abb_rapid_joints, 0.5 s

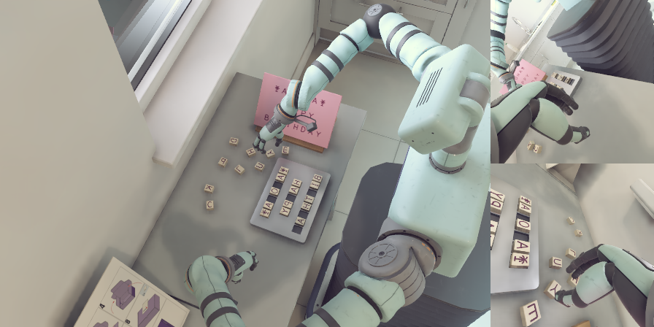R joints 59 59 -77 109 63 -43 38, 455 -132 57, 0 0 -100, 67 75 0, 32, tips 12 17 105, 18 62 106, 3 62 106. L joints 60 81 -75 109 143 -69 -67, 365 263 117, 0 0 -100, 34 94 0, 32, tips 13 -17 104, 18 -61 105, 3 -62 105. Torso joints 287. Base. Camera 134 608 1403, 24 -43 -87, -92 -39 -6
T_ROB_R: MoveAbsJ [59.1,58.9,-77.3,108.9,63.4,-43.1,38.2], vmax, fine, tool0;
T_ROB_R: g_MoveTo 32.2;
T_ROB_R: Set_thumb [12.3,17.1,104.7];
T_ROB_R: Set_index [17.5,61.9,105.7];
T_ROB_R: Set_middle [3.0,62.0,105.6];
T_ROB_L: MoveAbsJ [60.3,80.8,-75.2,108.5,142.7,-69.0,-67.5], vmax, fine, tool0;
T_ROB_L: g_MoveTo 31.7;
T_ROB_L: Set_thumb [12.7,-17.3,104.5];
T_ROB_L: Set_index [17.7,-61.5,105.3];
T_ROB_L: Set_middle [3.2,-61.8,105.1];
Set_torso [286.7];
Set_base [0.0,0.0,0.0];

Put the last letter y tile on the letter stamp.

T_ROB_R: MoveAbsJ [55.4,55.4,-77.9,103.4,59.3,-39.4,35.7], vmax, fine, tool0;
T_ROB_R: g_MoveTo 23.9;
T_ROB_R: Set_thumb [12.3,22.1,104.7];
T_ROB_R: Set_index [17.5,56.9,105.7];
T_ROB_R: Set_middle [3.0,57.0,105.6];
T_ROB_L: g_MoveTo 31.9;
T_ROB_L: Set_thumb [12.9,-17.2,104.5];
T_ROB_L: Set_index [17.8,-61.2,105.4];
T_ROB_L: Set_middle [3.2,-62.3,105.1];
Set_base [0.2,0.1,0.0];
